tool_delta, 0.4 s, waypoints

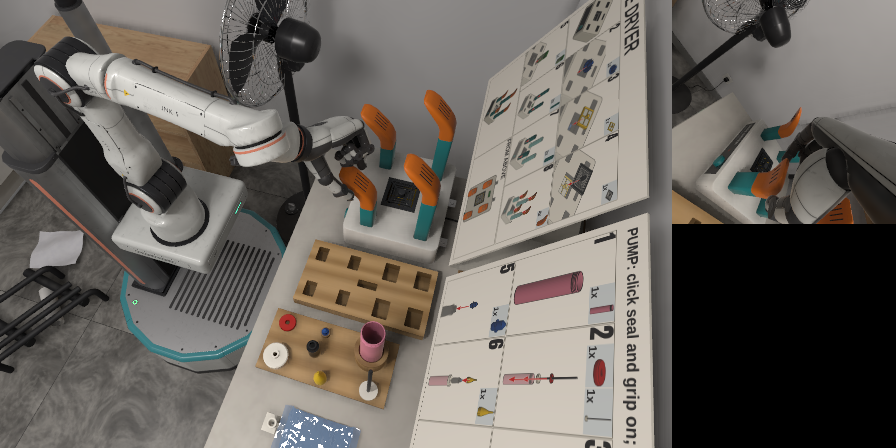R 5 778 557, 48 86 -18, 34 1 94, 38, tips 21 26 176, 21 108 178, 9 62 96, -14 60 84, -31 58 76. Base. Camera 979, -4 87 50, 100 4 0

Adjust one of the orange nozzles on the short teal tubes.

R493500489500500500502t501498500i500501500m499500509r500497508l501496507 B500500500
